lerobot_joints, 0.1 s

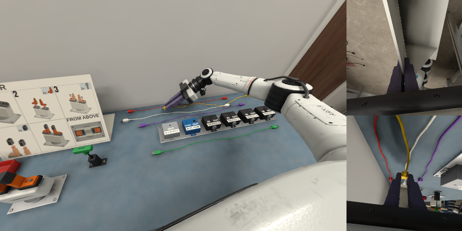R joints 76 41 -89 58 138 -61 94, 613 -162 906, 14 78 -61, -99 14 -5, 15. L joints 70 112 -119 69 125 -82 -141, 18 616 809, -21 -49 -85, 96 5 -27, 3. Torso joints 362. Base. Head -20 46. Camera 146 -27 1332, 65 -24 -72, -34 -94 0
{"right_j1.pos": 76.4, "right_j2.pos": 41.2, "right_j3.pos": -88.8, "right_j4.pos": 58.1, "right_j5.pos": 138.5, "right_j6.pos": -60.8, "right_j7.pos": 93.8, "right_grip.pos": 12, "left_j1.pos": 70.2, "left_j2.pos": 111.9, "left_j3.pos": -118.8, "left_j4.pos": 68.9, "left_j5.pos": 125.1, "left_j6.pos": -82.5, "left_j7.pos": -141.3, "left_grip.pos": 2, "t1.pos": 361.5, "forward.pos": 0.0, "left.pos": 0.0, "turn_left.pos": 0.0, "pan.pos": -20.1, "tilt.pos": 45.9}

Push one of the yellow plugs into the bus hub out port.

{"right_j1.pos": 80.7, "right_j2.pos": 45.8, "right_j3.pos": -90.5, "right_j4.pos": 67.2, "right_j5.pos": 133.0, "right_j6.pos": -61.4, "right_j7.pos": 95.4, "right_grip.pos": 0, "left_j1.pos": 70.1, "left_j2.pos": 111.9, "left_j3.pos": -118.6, "left_j4.pos": 68.9, "left_j5.pos": 125.0, "left_j6.pos": -82.6, "left_j7.pos": -141.3, "left_grip.pos": 0, "t1.pos": 361.6, "forward.pos": 0.0, "left.pos": 0.0, "turn_left.pos": 0.0, "pan.pos": -20.0, "tilt.pos": 45.8}
